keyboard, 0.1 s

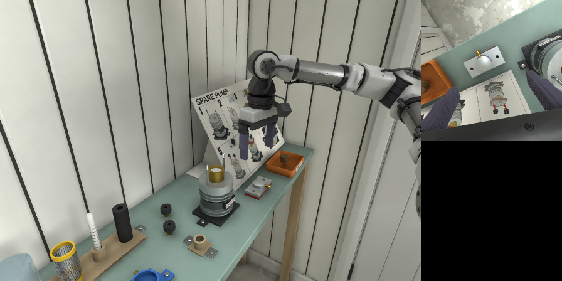R 123 301 621, -1 100 0, -74 -1 -67, 100. Camera 445, -1 41 91, 100 2 0

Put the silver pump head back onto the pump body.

> d3 f20 w3 q3 z9
